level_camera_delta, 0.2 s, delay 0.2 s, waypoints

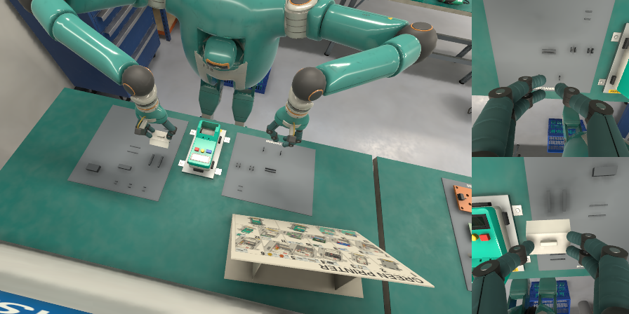R -205 653 413, -1 100 0, -98 -1 21, 45, tips 0 -31 145, 12 31 147, -12 30 147. L 188 593 373, 0 100 0, -98 0 20, 12, tips 0 15 146, 12 -14 147, -12 -14 147. Base. Camera 761, 7 89 46, 100 -8 0

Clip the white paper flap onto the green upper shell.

R600490540500500498485t500507498i500495499m500494499 L499499499500500500499t500500500i500500500m500501500 B500500500
